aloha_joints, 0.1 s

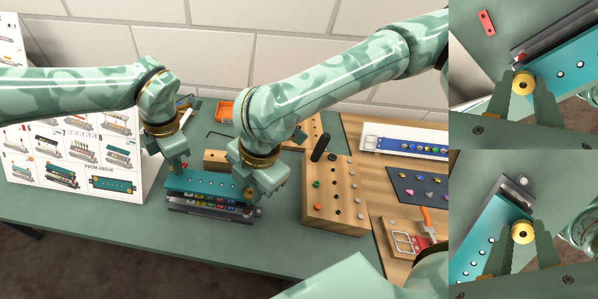R joints 110 46 -112 137 115 -88 7, 322 -166 131, -2 1 -100, -95 -31 1, 25. L joints 105 4 -107 85 -106 89 -25, 455 -34 131, 0 0 -100, -97 -22 0, 25. Torso joints 350. Base. Head -22 49. Camera 135 -30 524, 61 -25 -75, -38 -93 0
[1.834, 0.065, -1.863, 1.484, -1.850, 1.559, -0.432, 0.23, 1.923, 0.800, -1.956, 2.387, 1.999, -1.536, 0.123, 0.23, 0.350, 0.000, 0.000, 0.000, -0.387, 0.847]

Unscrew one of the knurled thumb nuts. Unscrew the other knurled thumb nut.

[1.811, 0.073, -1.834, 1.484, -1.888, 1.593, 0.075, 0.00, 1.865, 0.813, -1.888, 2.388, 2.011, -1.602, -0.376, 0.00, 0.351, 0.000, 0.000, 0.000, -0.390, 0.847]
